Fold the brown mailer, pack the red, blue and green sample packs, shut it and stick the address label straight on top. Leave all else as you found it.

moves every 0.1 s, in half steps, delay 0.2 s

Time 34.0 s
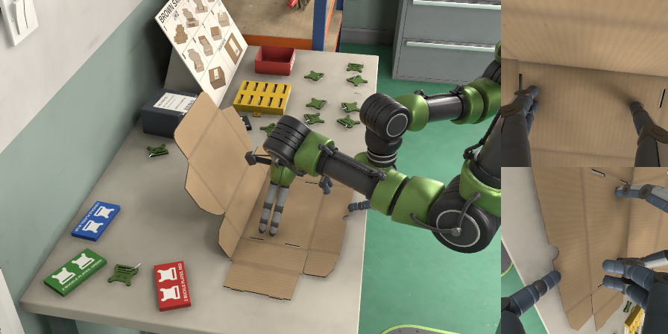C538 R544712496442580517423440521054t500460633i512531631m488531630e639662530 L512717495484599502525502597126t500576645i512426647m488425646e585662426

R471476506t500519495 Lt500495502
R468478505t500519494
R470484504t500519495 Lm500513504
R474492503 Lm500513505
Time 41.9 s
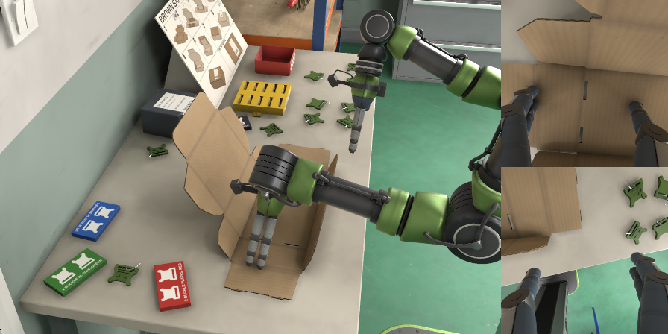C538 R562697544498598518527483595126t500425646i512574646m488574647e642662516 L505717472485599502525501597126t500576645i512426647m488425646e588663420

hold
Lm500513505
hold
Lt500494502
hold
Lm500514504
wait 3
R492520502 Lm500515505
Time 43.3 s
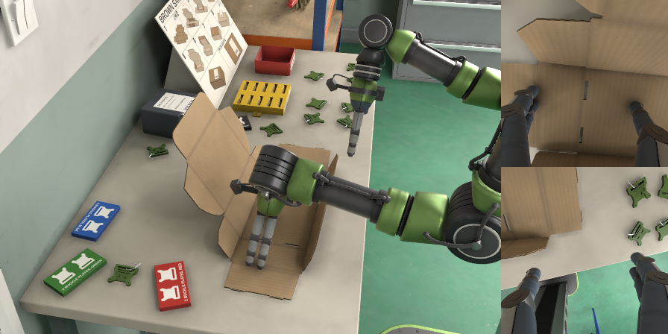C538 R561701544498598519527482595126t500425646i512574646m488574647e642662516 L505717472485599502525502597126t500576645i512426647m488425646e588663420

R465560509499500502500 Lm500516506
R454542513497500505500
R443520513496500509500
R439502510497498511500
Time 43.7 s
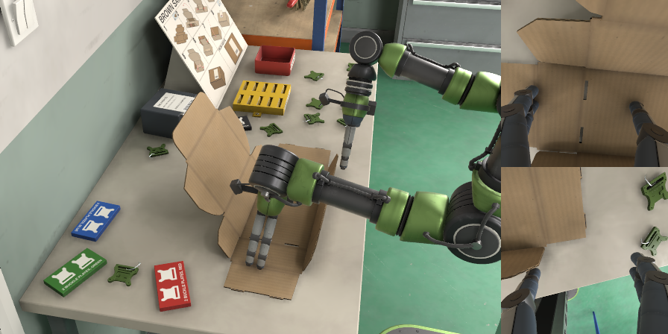C538 R557711546498598518526483595126t500425646i512574646m488574647e641662517 L505717472485599502525502597126t500576645i512426647m488425646e588663420

R435492503495498514500t500500499 Lt500493503m500517505
R436490493495498514500
R438490484495500514500 Lt500492503
R447494471495500512500
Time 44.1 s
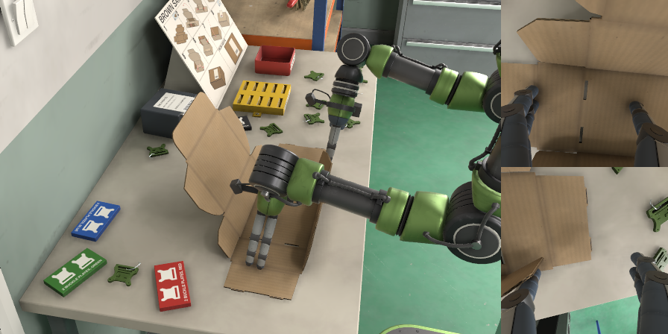C538 R547711547491598516526487596126t500426646i512574646m488574647e635663519 L505717472485599502525502597126t500576645i512426647m488425646e588663420

R454496459495500512500t500498500 Lm500517505
R465498447494500510500 Lm500518505
R476500442496500507500 Lt500492504
R490504439
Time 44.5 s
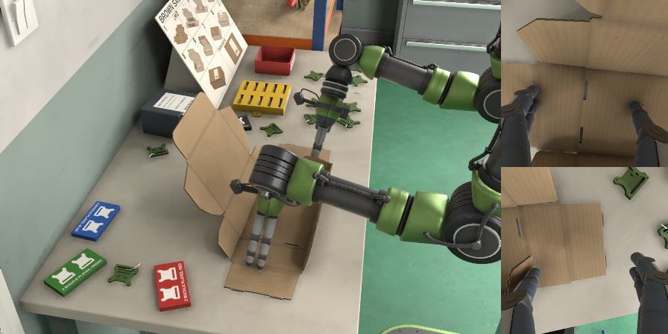C538 R538710542484598514527491596126t500425646i512574646m488574647e631663521 L505717472485599502525502597126t500576645i512426647m488425646e588663420

R500508438
R511512441t500498499 Lm500518506
R519514447 Lt500491503
R519512462 Lm500519506
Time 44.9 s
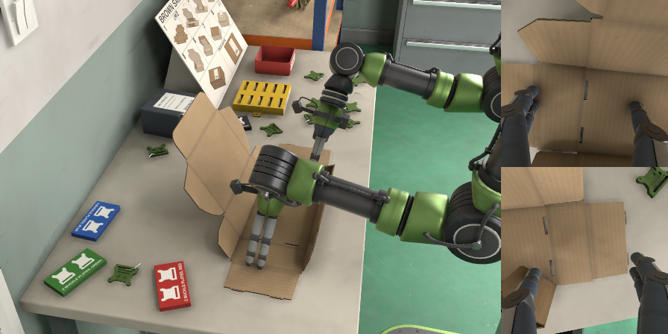C538 R536711532482598512527493596126t500425646i512574646m488574647e633663521 L505717471485599502525501597126t500576646i512426647m488425646e588663420

R508506483t500499499
R490496523
R474488559
R482488588501500498500 Lm500520506
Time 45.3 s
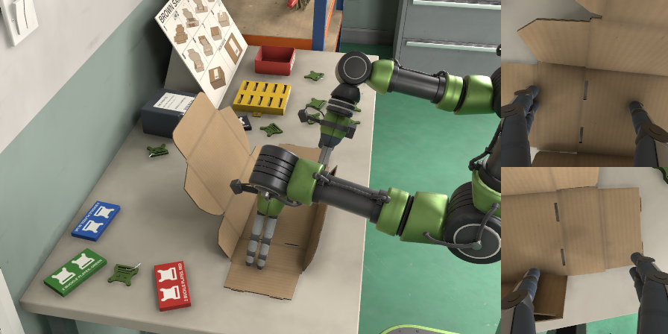C538 R539712527482598512527493596126t500424645i512574646m488574647e638663521 L505717472485599502525501597126t500576645i512426647m488425646e588663420

R498492598502500493500t500501500
R502496601505500482500
R488494601507502471500t500501501
R462492597507502465500 Lm500521506
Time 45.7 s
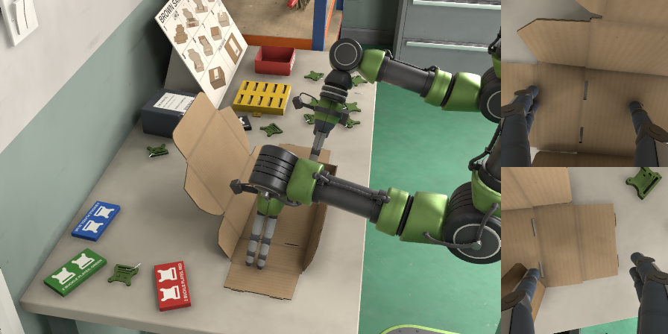C538 R537710540483598512527492596126t500424645i512574646m488574647e632663521 L505717472485599502525501597126t500576645i512426647m488425646e588663420

R436492592507502463500 Lt500491503
R414494581502500470500
R401500570500500477500 Lt500490504
R392504558497500482500
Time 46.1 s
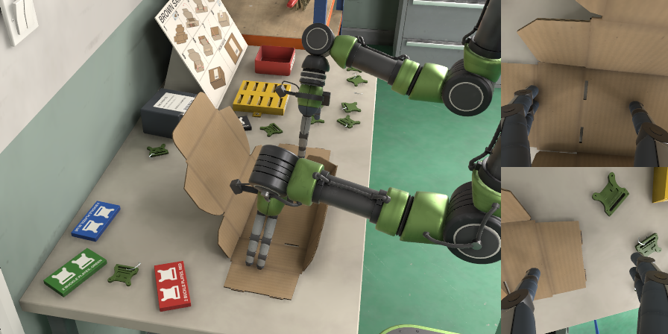C538 R531709557502599516526484595126t500425646i512574646m488574647e615663528 L505717472485599502525502597126t500576645i512426647m488425646e588663420

R386508547498500484500 Lm500522506
R383512536498500486500
R386516525497500488500
R420516497498500492500
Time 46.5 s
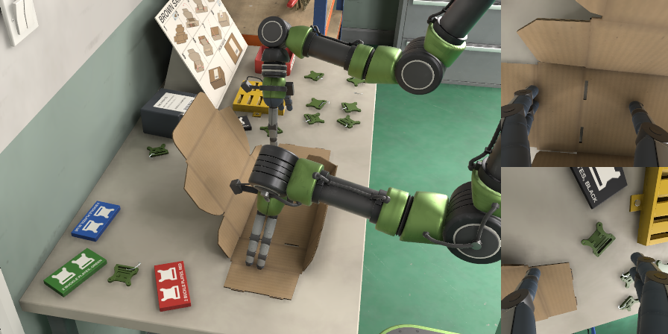C538 R514710567513598514524483596126t500425646i512574646m488574647e592656539 L505717472485599502525502597126t500576645i512426647m488425646e588663420

R460512467
R499514449
R521512447501502502500 Lm500523507
R537506459500506506500 Lt500489504
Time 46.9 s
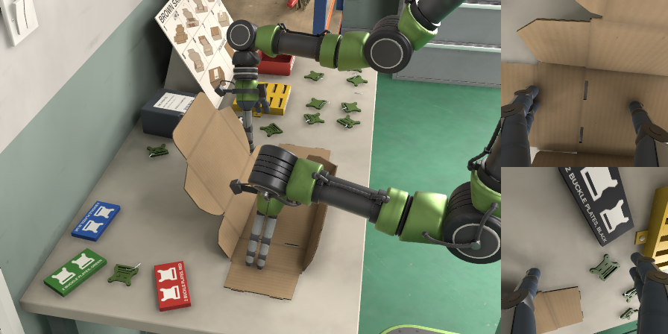C538 R501712566518597513523483596126t500425646i512574646m488574647e575645544 L505717472486599502525502597126t500576645i512426647m488425646e588663420

R547498468500510508500
R554492477499514511500
R554488479499516513500
R553486475497518513500 Lm500524506
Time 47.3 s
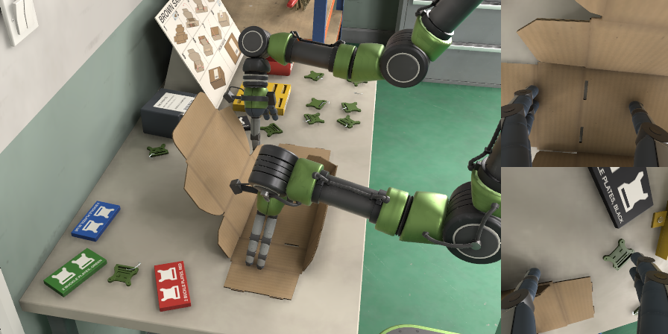C538 R507713559515598513527483595126t500425646i512574646m488574647e583651539 L505717472486599502525502597126t500575645i512426647m488425646e588663420

R552484471500518515500
R551484466500518515500
R548486462500518515500
R540490458500520515500t500500499
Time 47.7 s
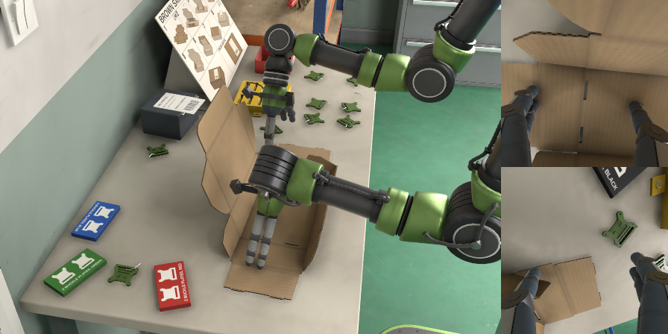C538 R516710555508599511538487592126t500425646i512574646m488574647e597658535 L505717472485599502525502597126t500575645i512426647m488425646e588663420

R533492454500520516500 Lm500525506
R525494448502522516500t500499499
R518494443502522514500
R509498440503524510500 Lt500488504
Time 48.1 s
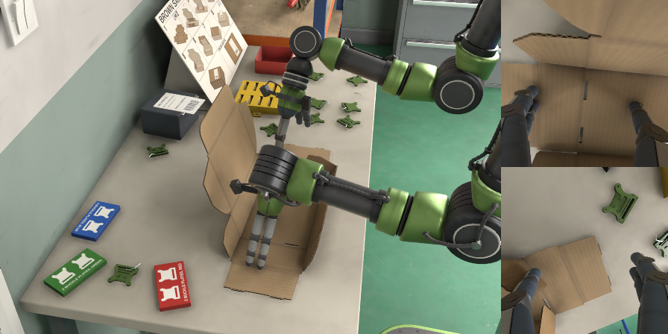C538 R523708548500599511549491586126t500426645i512574646m488574647e610662529 L505717472485599502525502597126t500576645i512426647m488425646e588663420

R500502440502522506500t500498500
R489506443501518502500
R478510448498512501500 Lm500526507
R467516455
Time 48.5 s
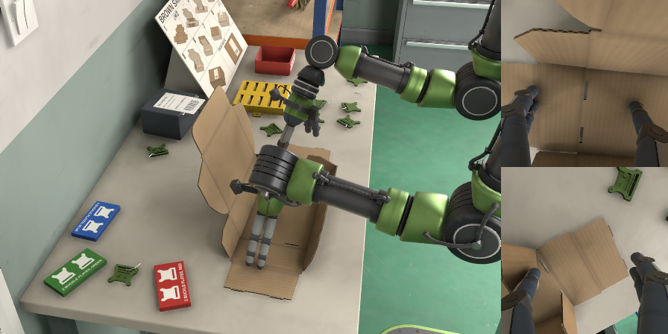C538 R525708538496599512561492579126t500425646i512574646m488574647e620663525 L505717472485599502525502597126t500576645i512426647m488425646e588663420

R463520462t500498499 Lt500488505
R471516477
hold
hold
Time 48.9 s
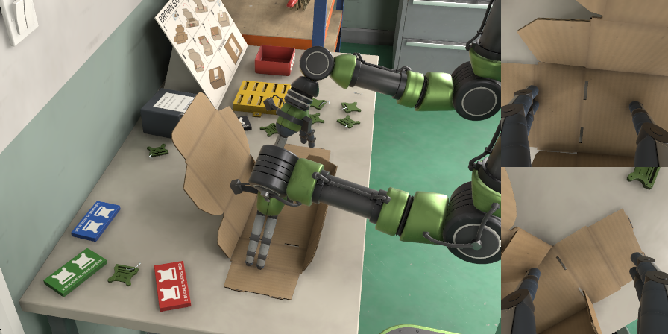C538 R520710531497599512564493576126t500425646i512574646m488574647e618663524 L505717472485599502525502597126t500576645i512426647m488425646e588663420

Lm500526507
hold
Rt500500499 Lt500487504m500527507
Rt500501500
hold
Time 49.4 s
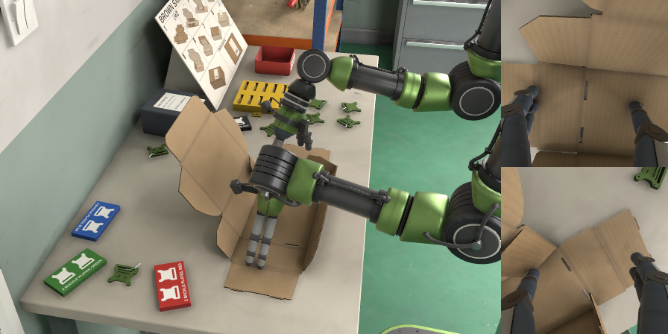C538 R519711530496599512564493576126t500424645i512574646m488574647e617663525 L505717472485599502525502597126t500576646i512426647m488425646e588663420

hold
hold
R517490524502498499500t500510500i500491500m500491500
R534480549502494499500t500513500i500488500m500488500 Lt500487505m500528507
R534480578499484498500t500512500i500489500m500489499
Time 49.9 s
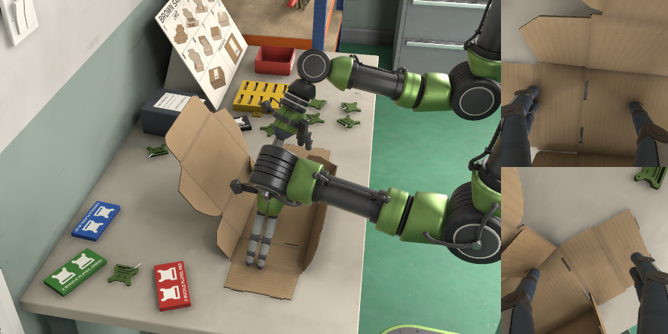C538 R519711530496599512564493576126t500425645i512574646m488574647e617663524 L505717472485599502525502597126t500575645i512426647m488425646e588663420

R519488586498472494500t500512500i500489500m500490499
R496506568495460491500t500512500i500489500m500489500
R486520539492454492500t500512500i500489500m500488500 Lm500528507
R500530523484456494500t500512499i500489500m500488500
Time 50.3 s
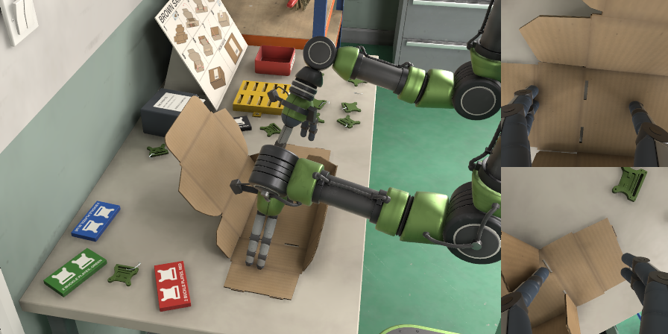C538 R524708540496599511558493581103t500440645i512560647m488560647e618663525 L505717472485599502525502597126t500575645i512426647m488425646e588663420

R523532523477462500500t500512493i500489496m500488495
R544530534475470500500t500512488i500488491m500488490 Lm500529507
R551524542477478500500t500512486i500487485m500487485
R536516534483486498500t500503499i500498500m500498500
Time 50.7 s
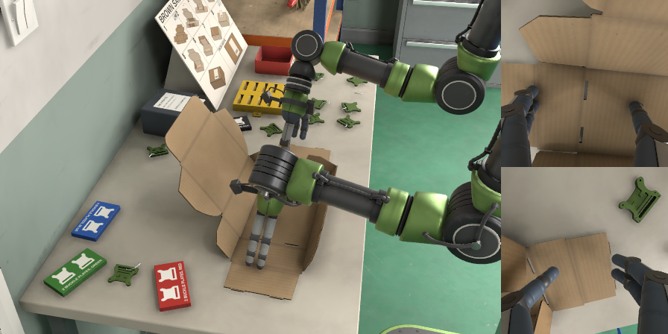C538 R524712546497600503536498593072t500456644i512545646m488544645e611662529 L505717472485599502525502597126t500575645i512426647m488425646e588663420

R520508519t500508498i500494499m500495499 Lt500486505
Rt500502497i500497496m500498497
Rt500506496i500494496m500494496
Rt500510495i500492497m500492497
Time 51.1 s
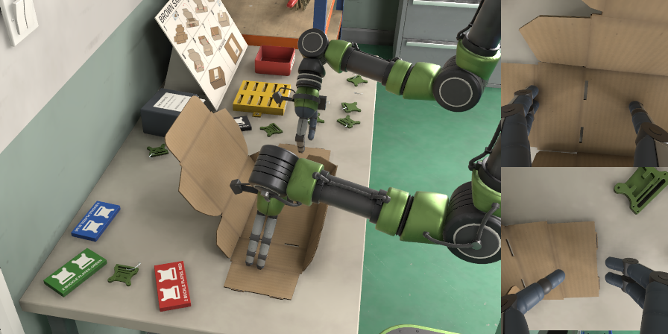C538 R531715552497600491526509596052t500466635i512536639m488535638e612662531 L505717472485599502525502597126t500575645i512426647m488425646e588663420

Rt500499498i500501496m500501496
Ri500502496m500502497 Lm500530507
hold
Rt500497500
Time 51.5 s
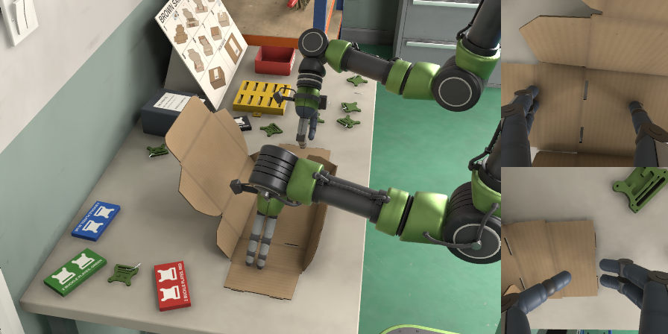C538 R531715552498600491526509596036t500474629i512528633m488527633e612662531 L505717472485599502525502597126t500575645i512426647m488425646e588663420

hold
hold
R498510499
R496518499
R496524499
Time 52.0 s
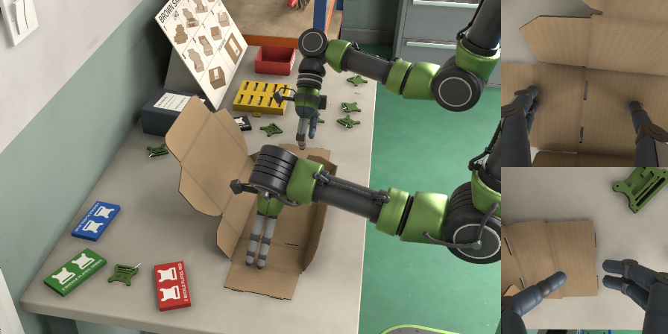C538 R531715552498600491526509596046t500468629i512531631m488531631e612662531 L505717472485599502525502597126t500575645i512426647m488425646e588663420

R496526499 Lm500531507
R497526497
R497526497
R497518497
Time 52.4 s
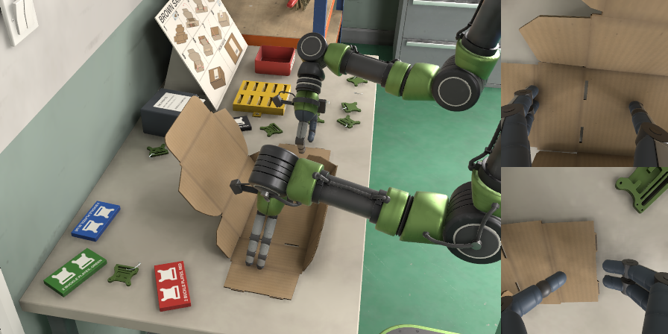C538 R531718552498600491526509596046t500468629i512531631m488531631e611662531 L505717472485599502525502597126t500575645i512426647m488425646e588663420

R497510497
R495506491 Lt500485505
R494506485
R495504481i500500501
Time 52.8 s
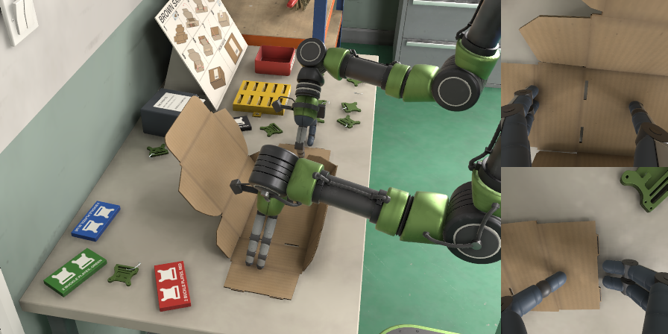C538 R531721552498600492526509596046t500468629i512531630m488530630e611662531 L505717472485599502525502597126t500575645i512426647m488425646e588663420

R495504481m500501501 Lm500532507
hold
hold
hold
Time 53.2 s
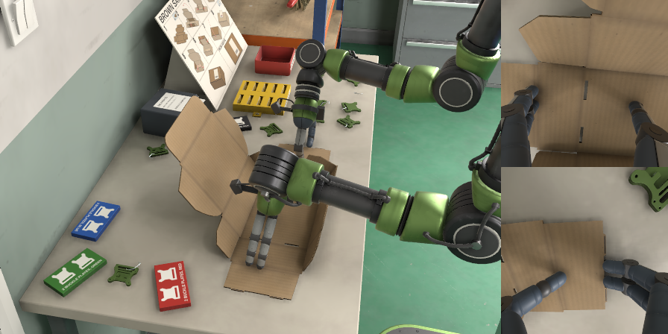C538 R530721550498600492526508596047t500468629i512532630m488532630e612662531 L505717472485599502525502597126t500575645i512426647m488425646e588663420

R498506494i500497500m500497500
hold
Ri500496500m500496500
R498500494i500495500 Lm500533507
R498486492m500495500
R497472490
R497462490i500494499m500494499
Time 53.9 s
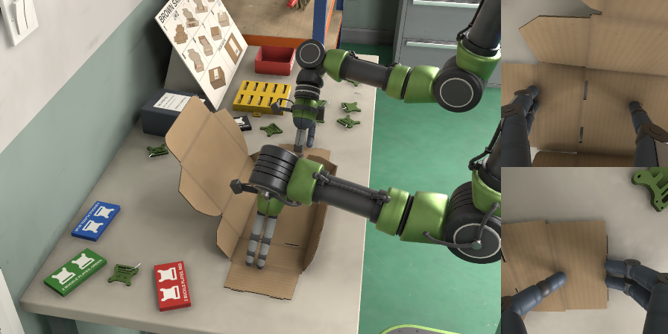C538 R530721549498600492526508596048t500468629i512533631m488534631e612662531 L505717472485599502525501597126t500575646i512426647m488425646e588663420

R496458486 Lt500486505
R495460483i500493498
R494462477496500501500i500493498m500493498
R493466473488498503500i500492498
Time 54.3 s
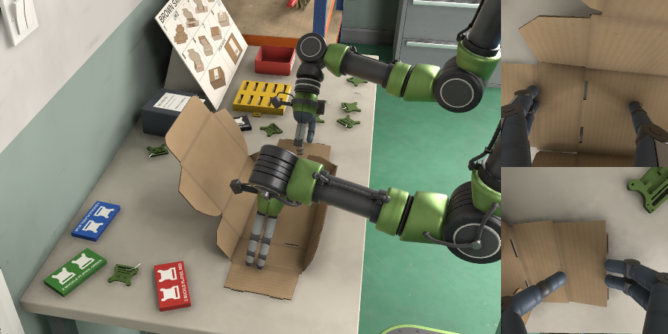C538 R530715548498600492526509596048t500468629i512533632m488533632e612662530 L505717472485599502525501597126t500575646i512426647m488425646e588663420

R492472469481498505500m500492498 Lm500534507
R491476467474500505500
R493488483474500505500i500493498
R502504514478500504500i500493499
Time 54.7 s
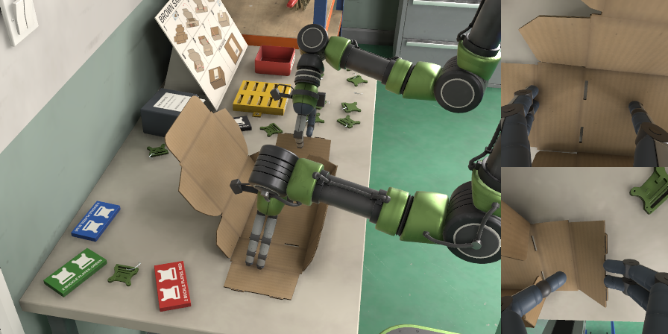C538 R529708545496599486525515596047t500468629i512532631m488532630e612662531 L505717472485599502525501597126t500575646i512426647m488425646e588663420

R509526539481500505500i500495500
R512542551479500506500i500497501
R510550545475500507500i500503501m500502501
R508554529471500508500i500505501m500505501
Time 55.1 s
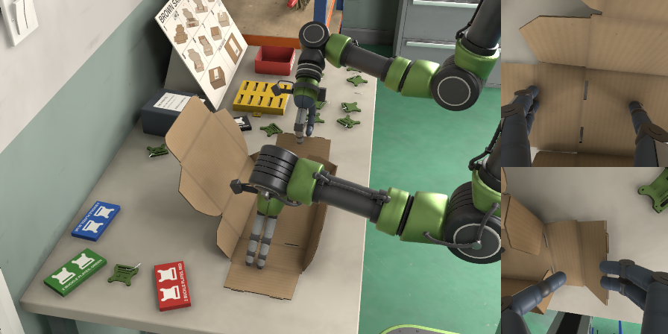C538 R529708546493597475525526593041t500468629i512526629m488526629e611662532 L505717472485599502525502597126t500575645i512426647m488426647e588663420

R503544512475500507500i500505501m500505501
R501528502
hold
R498504499498500501500
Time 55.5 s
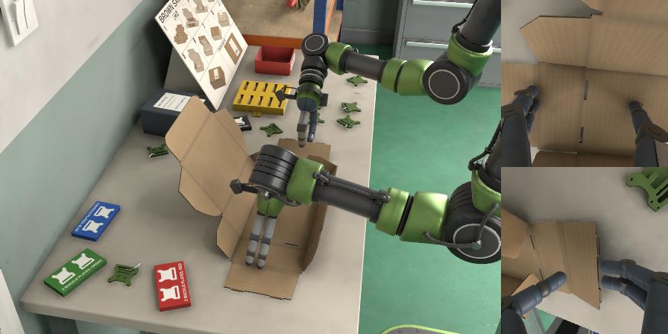C538 R531716551489591460523541588044t500468629i512529630m488529630e608661537 L505717471485599502525502597126t500575645i512426647m488426647e588663420

Lt500485505
hold
hold
R494500487496506501500
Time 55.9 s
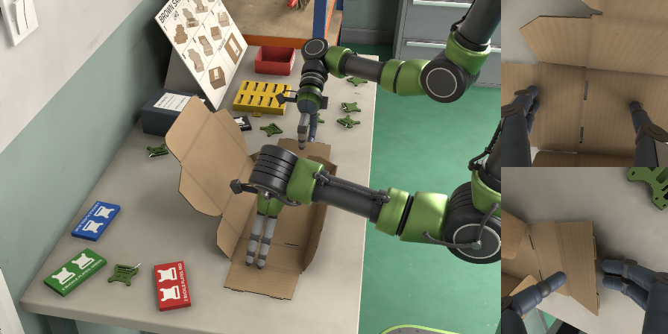C538 R531717551488590458523544587045t500468629i512530631m488531630e608660538 L505717472485599502525502597126t500575645i512426647m488426647e588663420

R489500476492512502500i500501500
R487498466488518503500
R484496465486518504500 Lm500534507
R486490464485516506500
R486482464484512509500
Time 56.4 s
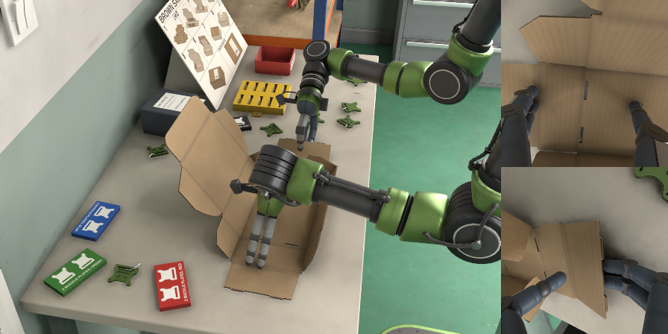C538 R530717548485588456527547584046t500468629i512531631m488531630e609661536 L505717472485599502525502597126t500575645i512426647m488426647e588663420

R489474466482508511500
R491470465483504515500
R493468465486500516500
R494466462488500518500
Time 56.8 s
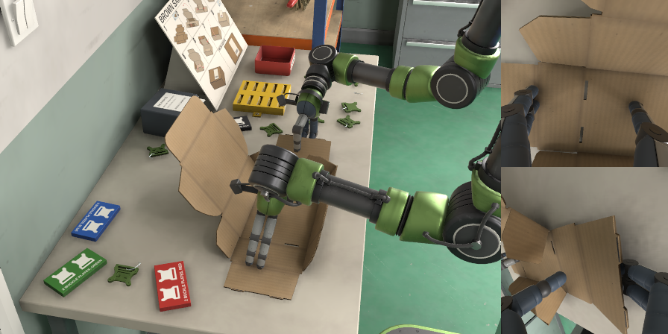C538 R527714542478583449531555577046t500468629i512531631m488531631e613662533 L505717472485599502525502597126t500575645i512426647m488426647e588663420

R495462458496500518500
R493458452503500518500i500499500
R494458446513500517500m500498500
R493460442517500518500
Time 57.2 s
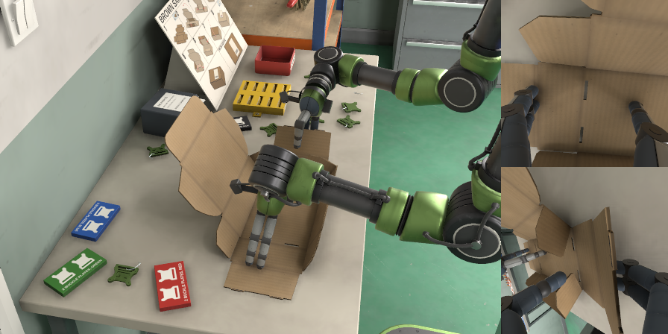C538 R526708536470577444525563573047t500468629i512532631m488533631e616663530 L505717472485599502525502597126t500575646i512426647m488426647e588663420

R491466438521498517500m500497500
R489472437521496515500
R486480433520496513500
R485486436517496510500
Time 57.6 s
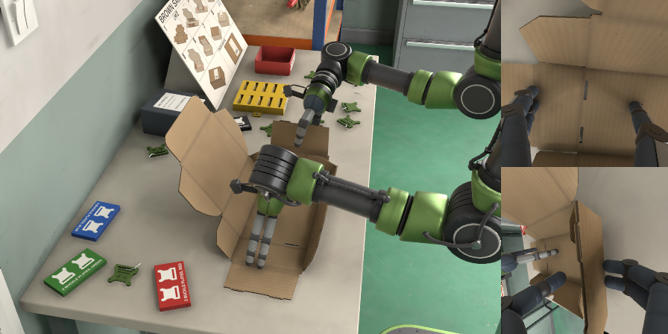C538 R525701528462578451519558579046t500468629i512531631m488532630e623663525 L505717472485599502525502597126t500575646i512426647m488426647e588663420

R489494453
hold
R495500491501500502500m500498500
hold
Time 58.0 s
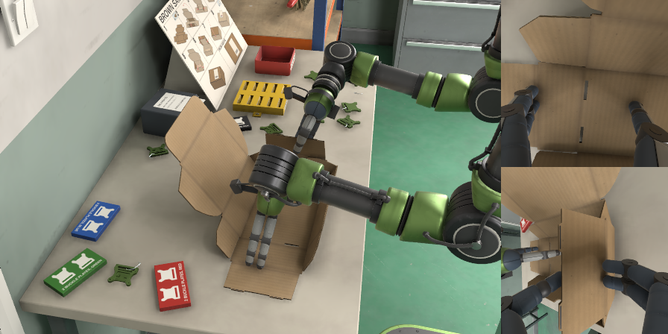C538 R523698518458581459513551585046t500468629i512531631m488531631e628664522 L505717472485599502525502597126t500575646i512426647m488426647e588663420

hold
Lt500485504
R500494508496502501500
R503476526488502503500m500497499
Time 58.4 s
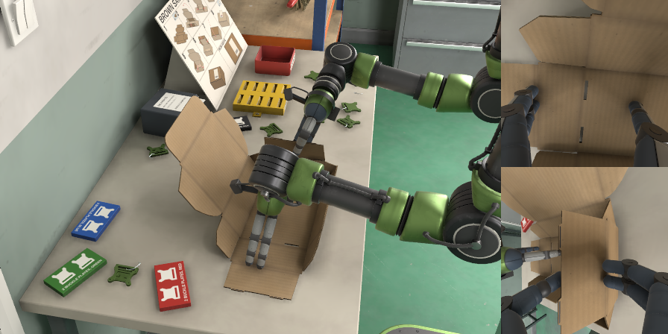C538 R523698517457581459513550585046t500468629i512531631m488532631e629663522 L505717472485599502525502597126t500575646i512426647m488426647e588663420

R509466547488504503500 Lt500485505
R511472565495510497500
R512488575503514489500
R514504581507514486500 Lt500485506
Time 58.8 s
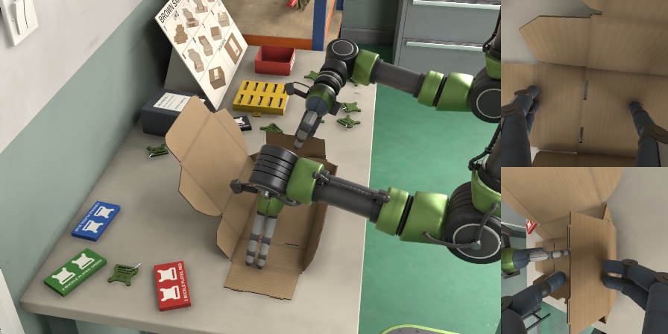C538 R524695520456578456513554583045t500468629i512531631m488530631e628663522 L505717472485599502525502597126t500575645i512426647m488426647e588663420

R514514583509514487500
R516524583508512492500m500501500 Lm500534507
R513524569507510494500
R508518544505506497500
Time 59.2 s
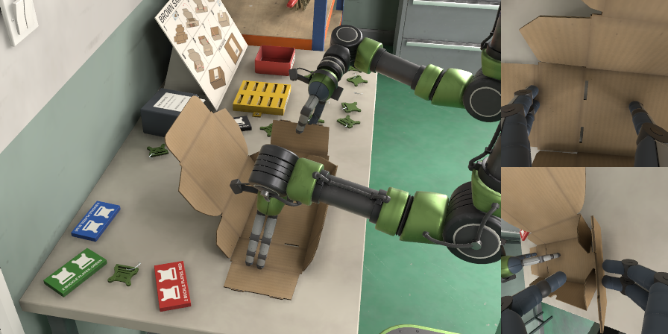C538 R527694533457581461522552583045t500468629i512531631m488529630e626664523 L505717471485599502525502597126t500575645i512426647m488426647e588663420

Rm500501500
hold
hold
hold
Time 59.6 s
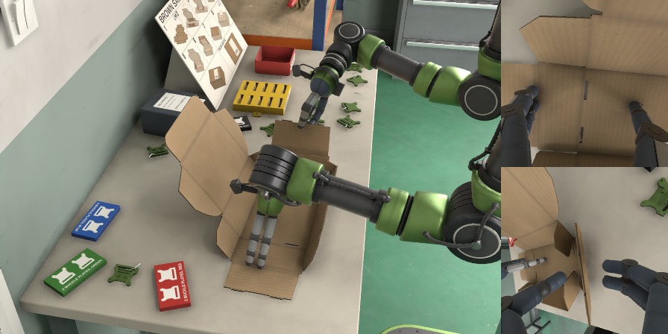C538 R529697543458584465527549583045t500468629i512531631m488530630e625663524 L505717471485599502525502597126t500575646i512426647m488426647e588663420

R498454507516496491500t500493509i500508509m500508509
R494412510531490485500t500489515i500511515m500511515 L503524497
R486390485544488480500i500509512 L503488497
R477406446546490479500 L503444497
